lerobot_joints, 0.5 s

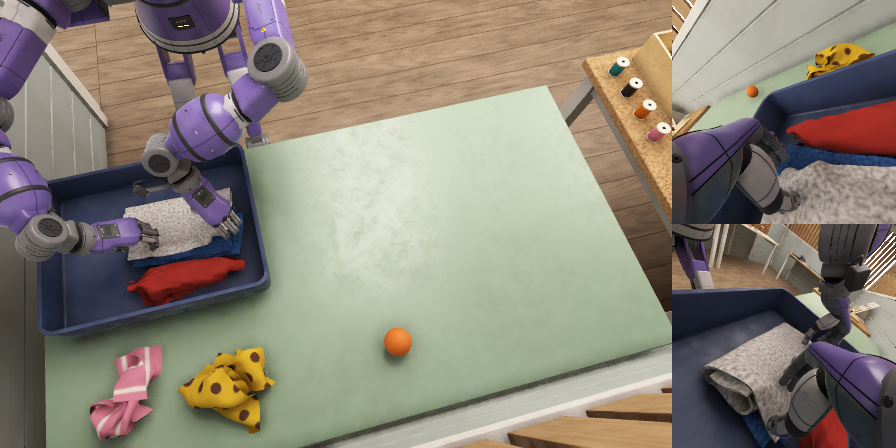R joints 106 42 -92 66 124 -73 -89, 546 -194 56, 0 0 -100, -23 97 0, 42, tips 15 18 124, 21 75 125, 4 75 125, -12 76 122. L joints 118 7 -111 88 58 -90 126, 545 -5 57, 1 0 -100, -78 -63 0, 42, tips 15 -19 124, 21 -75 125, 4 -76 125, -12 -75 122. Torso joints 405. Base. Camera 980 176 1040, -36 9 -93, 22 98 1
{"right_j1.pos": 106.5, "right_j2.pos": 42.3, "right_j3.pos": -92.0, "right_j4.pos": 66.1, "right_j5.pos": 124.1, "right_j6.pos": -73.1, "right_j7.pos": -89.0, "right_grip.pos": 44, "right_thumb_x.pos": 14.8, "right_thumb_y.pos": 18.0, "right_thumb_z.pos": 124.2, "right_index_x.pos": 21.0, "right_index_y.pos": 75.4, "right_index_z.pos": 125.3, "right_middle_x.pos": 3.9, "right_middle_y.pos": 75.3, "right_middle_z.pos": 125.5, "right_ring_x.pos": -12.4, "right_ring_y.pos": 75.6, "right_ring_z.pos": 121.6, "left_j1.pos": 117.5, "left_j2.pos": 6.8, "left_j3.pos": -110.6, "left_j4.pos": 87.9, "left_j5.pos": 58.4, "left_j6.pos": -90.2, "left_j7.pos": 126.3, "left_grip.pos": 44, "left_thumb_x.pos": 15.2, "left_thumb_y.pos": -18.6, "left_thumb_z.pos": 124.2, "left_index_x.pos": 21.1, "left_index_y.pos": -75.4, "left_index_z.pos": 125.1, "left_middle_x.pos": 3.8, "left_middle_y.pos": -75.6, "left_middle_z.pos": 125.2, "left_ring_x.pos": -12.1, "left_ring_y.pos": -75.3, "left_ring_z.pos": 121.6, "t1.pos": 405.4, "forward.pos": 0.0, "left.pos": 0.0, "turn_left.pos": 0.0}

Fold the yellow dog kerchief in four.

{"right_j1.pos": 110.6, "right_j2.pos": 46.0, "right_j3.pos": -90.1, "right_j4.pos": 71.2, "right_j5.pos": 124.0, "right_j6.pos": -74.6, "right_j7.pos": -81.1, "right_grip.pos": 44, "right_thumb_x.pos": 15.0, "right_thumb_y.pos": 18.1, "right_thumb_z.pos": 124.3, "right_index_x.pos": 20.9, "right_index_y.pos": 75.5, "right_index_z.pos": 125.0, "right_middle_x.pos": 3.9, "right_middle_y.pos": 75.3, "right_middle_z.pos": 125.5, "right_ring_x.pos": -12.9, "right_ring_y.pos": 75.9, "right_ring_z.pos": 121.5, "left_j1.pos": 122.8, "left_j2.pos": 9.2, "left_j3.pos": -107.9, "left_j4.pos": 92.1, "left_j5.pos": 62.0, "left_j6.pos": -92.3, "left_j7.pos": 123.3, "left_grip.pos": 44, "left_thumb_x.pos": 15.1, "left_thumb_y.pos": -18.3, "left_thumb_z.pos": 124.2, "left_index_x.pos": 21.0, "left_index_y.pos": -75.7, "left_index_z.pos": 124.8, "left_middle_x.pos": 3.8, "left_middle_y.pos": -75.8, "left_middle_z.pos": 125.2, "left_ring_x.pos": -12.1, "left_ring_y.pos": -75.4, "left_ring_z.pos": 121.6, "t1.pos": 405.4, "forward.pos": 0.1, "left.pos": 0.2, "turn_left.pos": 0.0}
